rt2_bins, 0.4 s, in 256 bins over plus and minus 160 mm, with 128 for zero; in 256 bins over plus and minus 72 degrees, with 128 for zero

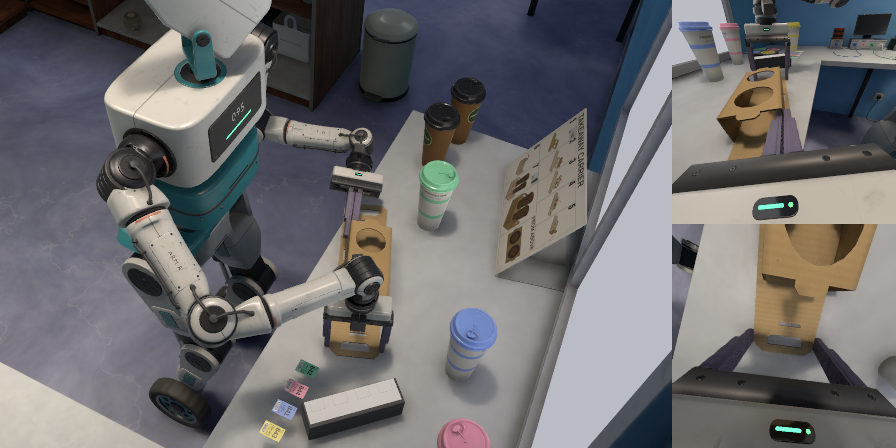R 503 -149 13, 0 0 -100, 94 33 0, 111. L 372 109 44, 28 -91 -30, -94 -33 12, 2. Base. Camera 722 -887 1334, -23 60 -77, 91 42 5

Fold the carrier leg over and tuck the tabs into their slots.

0 128 128 128 128 128 128 54 128 128 127 128 127 128 255 128 128 128
